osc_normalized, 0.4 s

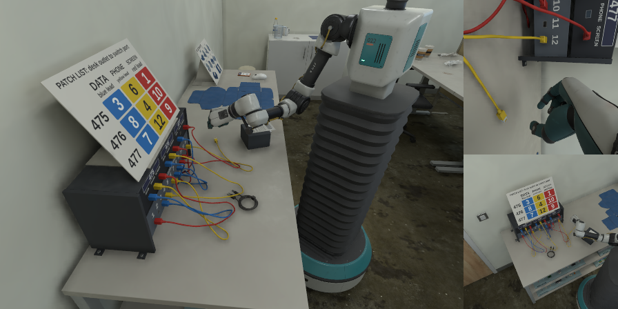R 424 -474 103, -30 -65 -70, 90 -43 0, 14, tips 15 27 124, 15 67 125, 7 43 74, -10 40 66, -21 39 60. Base. Camera 1116 294 683, -59 -56 -58, -69 72 0

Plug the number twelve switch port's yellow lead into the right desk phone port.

[-0.083, -0.063, -0.225, 0.011, -0.001, -0.204, 0.71, 0.000, 0.000, 0.000, 0.000, 0.000, 0.000, 0.000, 0.000, 0.000, 0.000, 0.000, 0.000, 0.000, 0.000, 0.000, 0.000, 0.000, 0.000]
